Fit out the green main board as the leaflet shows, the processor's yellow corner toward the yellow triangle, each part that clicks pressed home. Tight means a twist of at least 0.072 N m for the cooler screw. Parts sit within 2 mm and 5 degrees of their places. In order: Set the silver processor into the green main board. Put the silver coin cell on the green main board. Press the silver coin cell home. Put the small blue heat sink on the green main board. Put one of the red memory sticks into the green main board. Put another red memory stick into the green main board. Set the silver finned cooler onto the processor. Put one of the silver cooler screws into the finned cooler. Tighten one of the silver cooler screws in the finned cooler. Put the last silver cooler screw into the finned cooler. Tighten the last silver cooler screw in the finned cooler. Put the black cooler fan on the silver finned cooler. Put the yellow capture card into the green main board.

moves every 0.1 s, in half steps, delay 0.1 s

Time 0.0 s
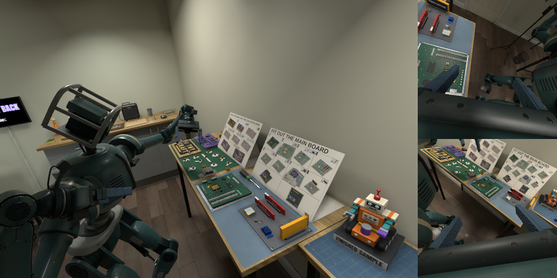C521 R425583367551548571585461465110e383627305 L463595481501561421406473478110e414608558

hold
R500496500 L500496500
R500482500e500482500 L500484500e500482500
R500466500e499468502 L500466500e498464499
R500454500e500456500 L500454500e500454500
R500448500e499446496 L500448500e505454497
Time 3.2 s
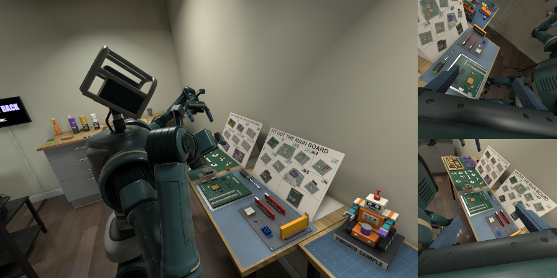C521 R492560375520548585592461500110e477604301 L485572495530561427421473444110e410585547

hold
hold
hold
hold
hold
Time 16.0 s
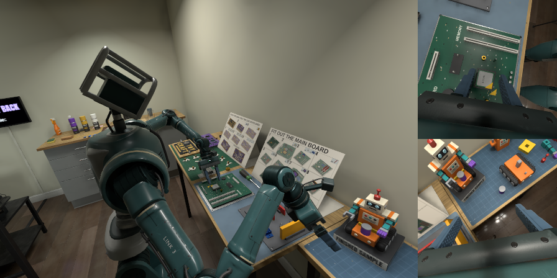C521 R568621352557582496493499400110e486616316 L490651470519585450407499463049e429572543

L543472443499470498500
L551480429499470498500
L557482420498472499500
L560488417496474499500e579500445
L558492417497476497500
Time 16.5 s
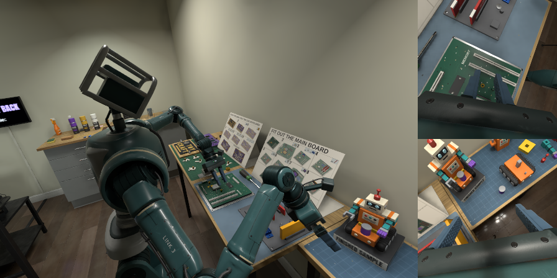C521 R568621352557582495493499400110e486616316 L503644452533584456420499440029e450567531

L558492417499476498500
L558496418498476499500
L560498419498478499500e562522426
L560502419499478498500e560518417
L558504418499476498500e551520414
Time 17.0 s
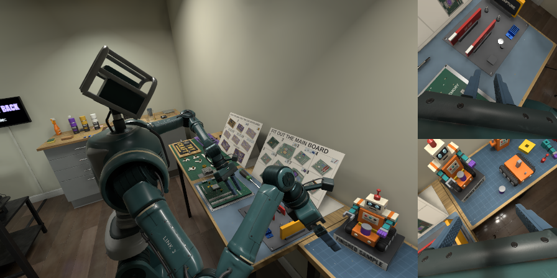C521 R568621352557582495493499400110e486616316 L518643431541583462433499426029e464572516

L555506420499474498500e546524409
L554510424499474498500
L550516433499472498500
L542522447499472498500
L525528470499482498500
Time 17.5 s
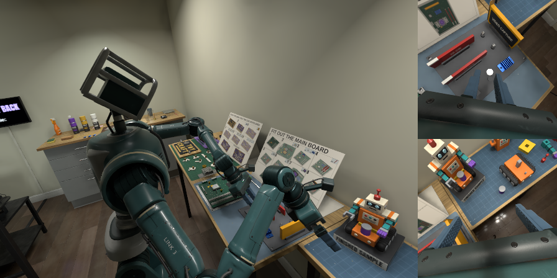C521 R568621352557582495493499400110e487616316 L534646409551582473455499411029e477580487

L511530489
L504520499
L500508500
hold
hold
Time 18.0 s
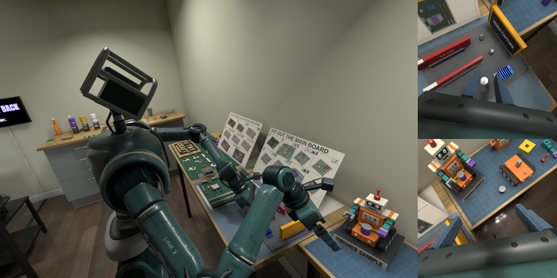C521 R568621352557582496493499400110e487616316 L536651405553581476460499408029e477584484

hold
hold
L500518500
L500538500
L498542499
L499534502
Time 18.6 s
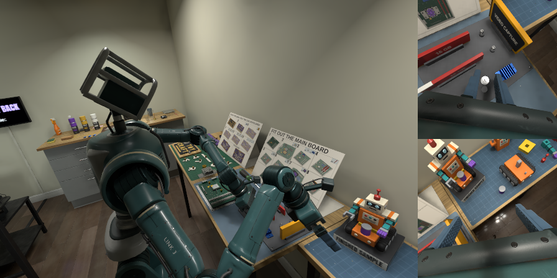C521 R568621352557582496493499400110e487616316 L536657405553581476460499408029e477588483

L499526502502500501500
L500520500
L498512499
L500504500
hold
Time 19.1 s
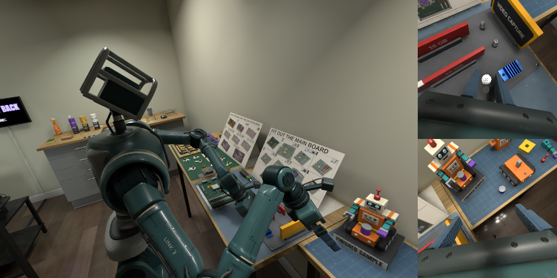C521 R568621352557582496493499400110e487616316 L536661406553581476460500408029e476590482

hold
L500504500500500500471
hold
hold
hold
hold
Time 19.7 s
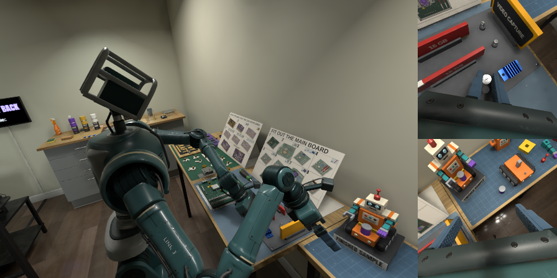C521 R568621352557582496493499400110e487616316 L536661406554581476460500408018e476590482

hold
L498494508
L494476521
L486462542
L473464567e489462572
L468470587
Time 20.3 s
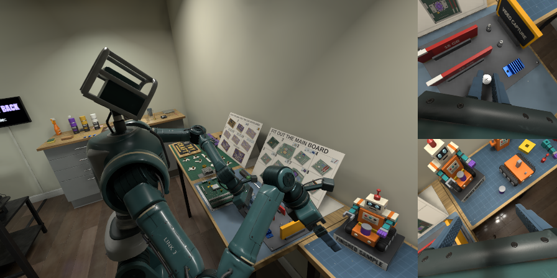C521 R568621352557582496493500400110e487617316 L533655415554581476460500408018e475585493

L466476592
L464482594
L464484594e453476587
L463486596e449474579
L463490596e444474576
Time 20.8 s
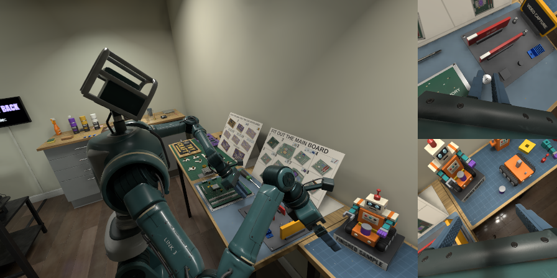C521 R568621352557582496493499400110e487617316 L524650438554581476460500408018e467580512

L463492596e436478574
L463492596e430478572
L463494596e424478564
L463498596e422480557
L465500596
